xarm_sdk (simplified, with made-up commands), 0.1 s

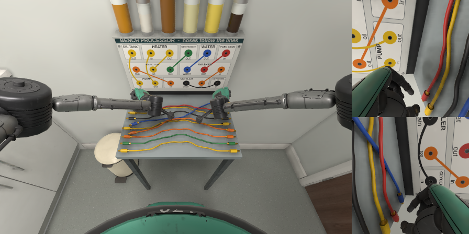R 587 -243 42, 25 -67 -70, 96 26 10, 10, tips 16 29 125, 15 64 125, 7 43 74, -10 40 66, -21 39 60. L 570 196 44, 10 71 -70, -100 6 -8, 10, tips 15 -29 125, 16 -65 126, 7 -43 74, -10 -40 66, -22 -39 59. Base. Head 0 50. Camera 102 0 579, 60 0 -80, 0 -100 0
right.set_servo_cartesian([586.6, -243.1, 41.6, 172.1, 44.9, 99.7])
right.set_gripper_position(85)
right.move_thumb(15.5, 29.2, 124.8)
right.move_index(15.0, 64.5, 125.2)
right.move_middle(6.5, 43.0, 74.0)
right.move_ring(-10.0, 40.4, 66.1)
right.move_little(-21.5, 39.0, 59.7)
left.set_servo_cartesian([569.7, 195.6, 43.9, -173.5, 45.4, -88.6])
left.set_gripper_position(92)
left.move_thumb(14.9, -28.6, 124.6)
left.move_index(15.8, -64.6, 125.9)
left.move_middle(6.6, -43.3, 73.9)
left.move_ring(-10.1, -40.4, 66.1)
left.move_little(-21.7, -38.7, 59.2)
base.move(0.0, 0.0, 0.0)
head.move(0.1, 50.0)

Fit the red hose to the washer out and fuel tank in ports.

right.set_servo_cartesian([586.3, -245.2, 40.8, 172.2, 45.0, 99.7])
right.set_gripper_position(84)
right.move_thumb(15.8, 28.8, 124.8)
right.move_index(14.9, 64.2, 125.2)
right.move_middle(6.4, 43.2, 73.5)
right.move_ring(-10.0, 40.4, 65.8)
right.move_little(-21.1, 39.3, 59.1)
left.set_servo_cartesian([571.9, 196.0, 43.0, -173.1, 45.2, -88.7])
left.set_gripper_position(88)
left.move_thumb(14.8, -28.6, 124.6)
left.move_index(15.4, -64.5, 125.9)
left.move_middle(6.2, -42.9, 73.4)
left.move_ring(-10.1, -40.5, 65.9)
left.move_little(-21.4, -38.7, 59.2)
